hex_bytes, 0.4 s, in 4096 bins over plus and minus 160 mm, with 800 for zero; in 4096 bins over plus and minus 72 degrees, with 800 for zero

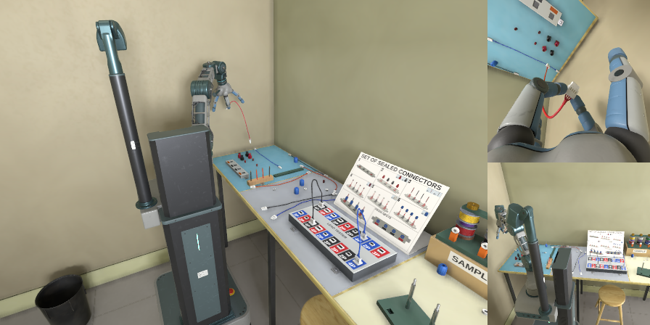R -120 351 1734, 13 93 33, -22 -30 93, 14, tips 0 -16 156, 98 0 156, 0 17 156, -99 0 155. Base. Camera 731, -2 40 92, 100 5 0

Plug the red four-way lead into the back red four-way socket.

CA9635678824850A43FF9800800800800800800800800800800800800800800800
